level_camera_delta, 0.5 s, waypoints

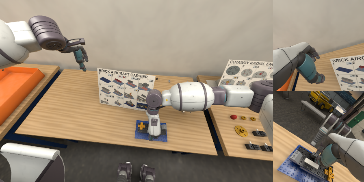R 105 660 149, 0 100 0, -8 0 -100, 9, tips 22 45 153, 29 75 155, 5 75 154. L -321 385 482, 0 100 0, 24 0 -97, 69, tips 21 -13 153, 30 -103 155, 6 -102 154. Base. Camera 735, 0 81 58, 100 0 0

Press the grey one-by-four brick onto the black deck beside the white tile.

R499496500500502500491t503527489i500480492m501491496 L500500501500499499499t499501500m500500500 B500500500
